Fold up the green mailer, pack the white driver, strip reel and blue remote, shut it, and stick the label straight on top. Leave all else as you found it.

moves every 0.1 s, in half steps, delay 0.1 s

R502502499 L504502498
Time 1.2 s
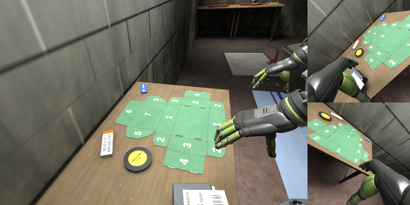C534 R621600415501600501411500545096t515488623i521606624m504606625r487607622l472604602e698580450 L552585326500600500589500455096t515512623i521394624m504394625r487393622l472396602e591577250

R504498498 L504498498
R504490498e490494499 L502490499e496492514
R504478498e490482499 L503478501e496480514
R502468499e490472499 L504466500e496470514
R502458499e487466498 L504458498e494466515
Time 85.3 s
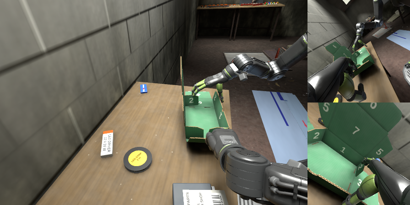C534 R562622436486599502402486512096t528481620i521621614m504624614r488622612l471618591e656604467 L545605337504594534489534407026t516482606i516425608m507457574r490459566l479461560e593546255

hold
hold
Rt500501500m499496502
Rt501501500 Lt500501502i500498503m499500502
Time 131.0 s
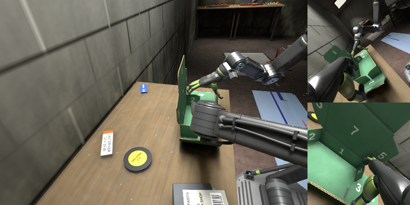C534 R557621436495600501403494522096t515467609i521627610m504627611r487628607l471621588e646605461 L538596357508595530476531408031t517484612i516419615m506457581r490460566l479461560e576538270

Lt500524508i506483506m501445537
Rt500501501 Li505490500m501450517
Lt498507499i504496500m501472503
hold
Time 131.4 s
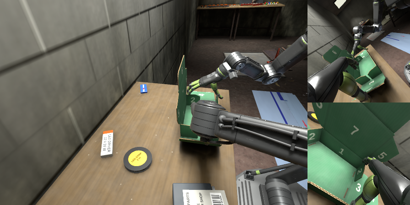C534 R557621436495600501403495522096t515467609i521627610m504627611r487628607l471621588e646605461 L538596358508595530476531408096t517510624i522396624m506401626r490460566l479461560e576538270

Li501499500
hold
hold
Rm500492505e497498499 Le504520498
Le504532498
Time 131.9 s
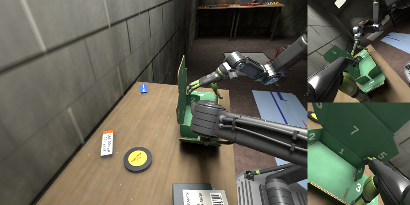C534 R557621436495600501403495522096t515467609i521627610m504627611r487628607l471621588e646605461 L538596358508595530476531408096t515512623i524394624m506394626r490460566l479461560e576538270

L503500501e505536497
Le507536496
Rm501490505 L503500501e506538499
Rm501489504 Le505534502
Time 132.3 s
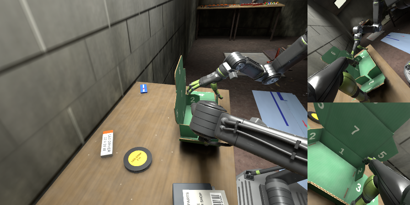C534 R557621436495600501403495522096t515467609i521627610m504629611r487628607l471621588e646606461 L538596358508595530476531408096t515512623i524394624m506394626r490460566l479461560e577546269

Le505536504
Rt500500501 Le505536504
Le506538506
Le505538509
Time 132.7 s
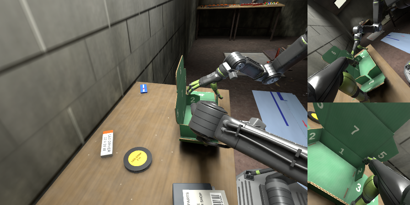C534 R557621436495600501403495522096t515466609i521627610m504628611r487628607l470622588e646605461 L538596357508595530476531408096t515512623i524394624m506394626r490460566l479461560e578553270

Rt501501500m501489505 Le504540511
Le504538511
L504498503e505540513
Le505544518
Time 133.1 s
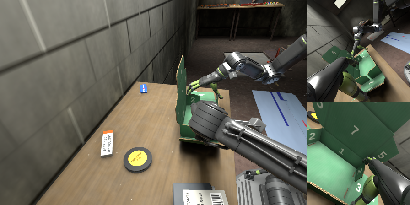C534 R557621436495600501403495522096t515466609i521627610m504628611r487628607l470622588e646605461 L538596357507595530476531408096t515512623i524394624m506394626r490460566l479461560e580562271

L504498503499500498500e505538518
Rt500501501 L501498502
hold
hold
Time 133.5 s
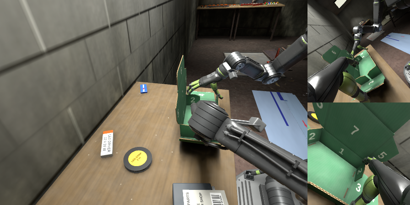C534 R557621436495600501403495522096t516466609i521627610m504627611r487628607l470622588e646605461 L538596357508595530477531408096t515512623i524394624m506394626r490460566l479461560e581569274

Rm500489505
hold
L499496494t500489501i500512501m500511499
Rt499501501 L494492476496500502500
L491494462495500503500t500486501i500513501m500511500
L488500454493500504500t499488500i500511500m500513500
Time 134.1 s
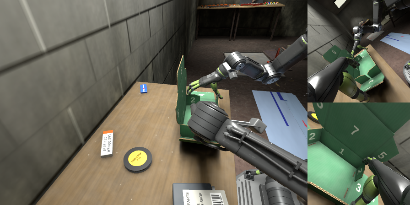C534 R557621436495600501403495522096t515466609i521627610m504627611r487628607l470622588e646605461 L537595355508595529476530408085t516504624i523404626m506403625r490460566l479461560e581568273

L489508451492500502500t500488500i500512500m500513500
Rt500502500 L489512451490500503500t500494500i500510500m500512500
Rm501489505 L491518455490500503500t500495500i500504500m500505500
L491526459490500503500t500496500i500502500m500503500
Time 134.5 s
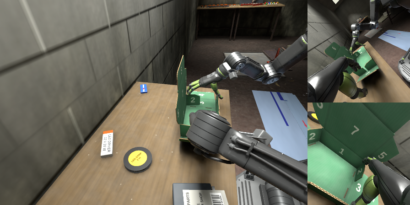C534 R557621436495600501403495522096t515466609i521627610m504627611r487628607l470622588e646605461 L534597344505597523476524406059t515491624i523417626m506417625r490460566l479461560e583566270

L493534467491500500500t500491500i500504500m500503500r500500499l500500499
Rt500499500i500499501m501494504r500497503l501498502 L496540480494500501500t500498500i500501500m500501500r499500500l500499500
Rt500501502i500497502m500497502r500494505l501496504 L499544494498500501500t500491499i500505499m500505499r500500499l500500499
Rt500503502i500496502m500498501 L502548504504500498500t500502500i500499500m500499500r500500501l500500501
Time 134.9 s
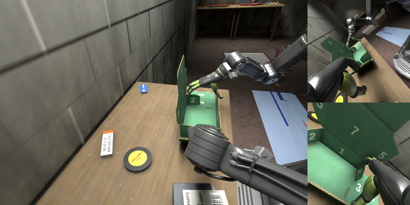C534 R557621436495600501403495522096t515467608i521627610m504627611r487627607l470622588e646605461 L533603337505598518475519405050t515485625i523420626m506420625r490460566l479461559e585566269

Rt500504503i500496502m500496502r500495504l500498502 L505548509510500497500
Ri500497502m500494503 L506548515517500498500
L506546519523500496500
Rt500502501 L508542523527500495500l500500499
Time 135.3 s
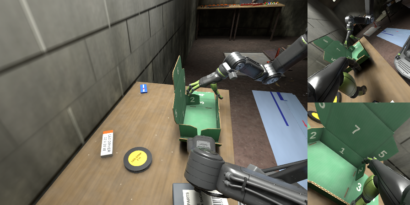C534 R558621436496600501403496522096t515468610i521622613m504632609r487621613l472616594e646605461 L533616338506597525476526406051t515486624i523420626m506420625r490460566l479461560e586572271

Rt500501500i500501499 L508536527528500494500e504534523
Rt501500500m501494504 L509526529528500494500e502530524
Ri500502499 L508506532526500493500
L510480535522500495500
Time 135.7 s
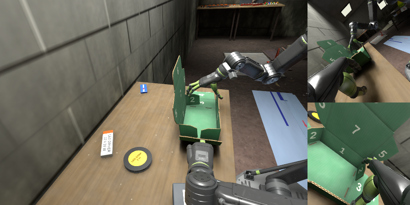C534 R557621436496600501403496522096t515467609i521622613m503632608r487620613l472616594e646605461 L534624344511589545478546414051t515486625i523420626m506420625r490460566l478461559e587580276

L511466537520500496500
L512464539516500496500
Rt499500500 L513466541510500497500
L512468543
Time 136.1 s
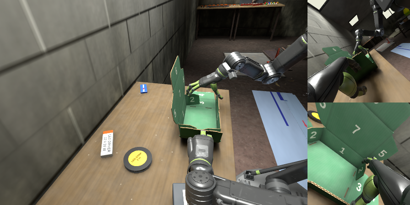C534 R557621436496600501403496522096t515467609i521623612m504633608r487620613l472616594e646605461 L536618353515580558480560422051t515486625i523420626m506420625r490460566l478461559e588583278

L512472546
L512476548
L516480550e491502509
L514486551e491502512
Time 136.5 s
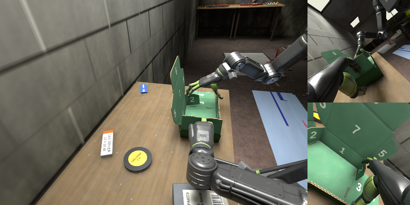C534 R557621436496600501403496522096t515466609i521623612m504633608r487620613l472616594e646605461 L539612362515579559480561423051t515486625i523420626m506420625r490460566l478461559e588584280

Rt501500500 L515494553503500501500e493510520
L516500558506500499500m501499501e496518527
L515508553508500498500e497522529
L515518549506500499500m501500500
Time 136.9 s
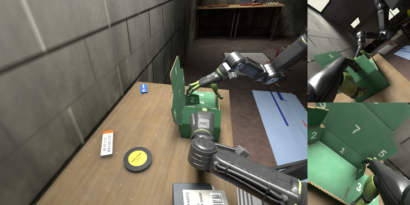C534 R557621436496600501403496522096t515466609i521623612m504633608r487620613l472616594e646605461 L542611374516578561480563425051t515486625i523421626m506420625r490460566l478461559e586586284

L513524541489500504500i501498500m500499500
L510526531458500511500
L507524521441500514500
L504522516440500515500
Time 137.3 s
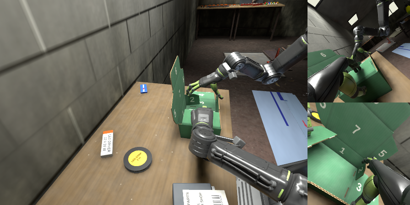C534 R557621436496600501403496522096t515466609i521623612m504633608r487620613l472616594e646605461 L544616382513585552478553418051t515486625i524420626m507420625r490460566l478461559e583586288

L503520514444500515500
L504518511452500512500i499500500m499500500
L502516508465498510500
L503510505481498506500
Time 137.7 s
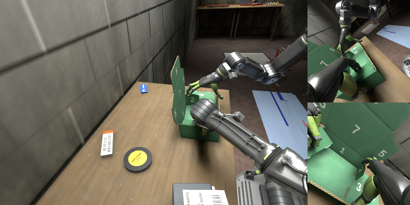C534 R558621436496600501403496522096t515466609i521623612m504633608r487620613l472616594e646605461 L545621384503599513475514404052t515486625i524419626m506419625r490460566l478461559e574578293

L503504501490500503500
Li500501500
hold
hold
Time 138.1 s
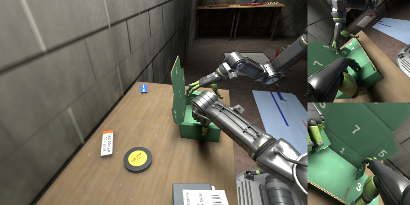C534 R558621436496600501403496522096t515466608i521623612m504633608r487620613l472616594e646605461 L545622384500600503475503403052t515486625i523419626m506419625r490460566l478461559e572576295

L506502506494500510500t500495500i501500500m501500500
L508504511489500522500
L508506507489500526500
L507506501491498525500t500492499i499504500m500504500r500500499e500492491
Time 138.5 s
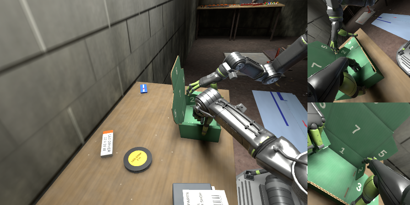C534 R558621436496600501403496522096t515466608i521623612m504633608r487620613l472616594e646605461 L545623385495600500475499403051t515485625i524419626m506419625r490460566l478461559e572576295

L505508497494498526500t501491499i499505500r500500498l501500499
L503510496496498525500r500500497l501499498
L504512495496498525500t501490498i499506499m500504499
L504512495495498523500t501489498i499507499m500504499r500499498l500499498
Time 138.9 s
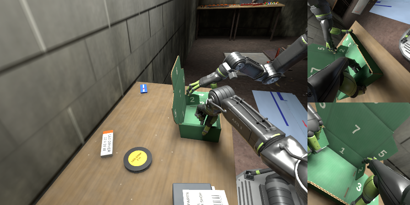C534 R558621436496600501403496522096t515466608i521623612m504633608r487620613l472616594e646605461 L545624385473596494478488403046t515483624i524421626m506422625r490460565l479461558e572575293

L504512495495496523500
L502514495495496521500t502489499i500507500m500503500r500499499
L501512493495498512500t503488499i500508500r500500499l500500499
L499512489t504487498
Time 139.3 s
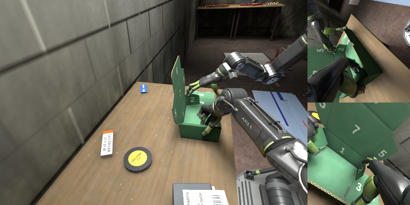C534 R558621436496600501403496522096t515466609i521623612m504633608r487620613l472616594e646605461 L546625384458591492482483403043t513481624i523422625m506425624r490459563l479460557e574577292

L496512489t504487498i499509499m500503500r500500499
L498512488t504486497i499510498m500504499
L497510486
L496510484t504485497i499512498m500506498r500500499
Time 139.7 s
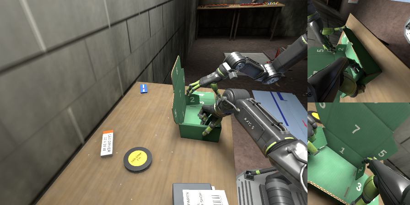C534 R558621436496600501403496522096t516466608i521623612m505633608r487620613l472616594e646605461 L545625384455589492483482403041t514479624i523421625m506425624r490459562l479460556e574577291

L496510484
L496510484t504485497i499514498m499509498l500500499
hold
Lt504484496i499516498m499510498r500499499
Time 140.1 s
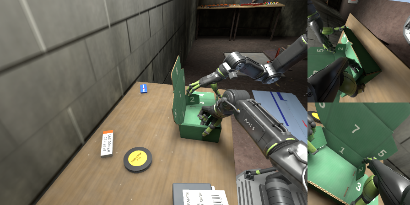C534 R558621436496600501403496522096t516466608i521623612m505633608r487620613l472616594e646605461 L545625383455589492483482403040t514477623i523420625m506424624r490459561l478460556e575577290

Lt505483496m500510498
Lt505482496i499517498
Lt505481495i499517497m500511498r499500499l501500499
Rt499501500 Lt505480495i498518497
Lt505479494m500512497
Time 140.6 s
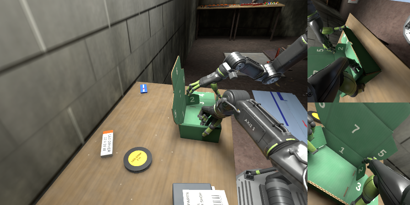C534 R558621436496600501403496522096t516465608i521623612m505633608r487620613l472616594e646605461 L545625383455589492483482403039t514477623i524421625m506424624r490459560l479460554e575577290

Lt505477494i498519497
Rt500502502 L498510488499500498500
Rt500504503i500499501m499492504 L497510486511504494500t506476493i498520496m500513496r500499499l500499499
Rt500505503i500498501 L498512483521510493500t506475492m500514496
Rt499503502i500499500 L498510483527514492500
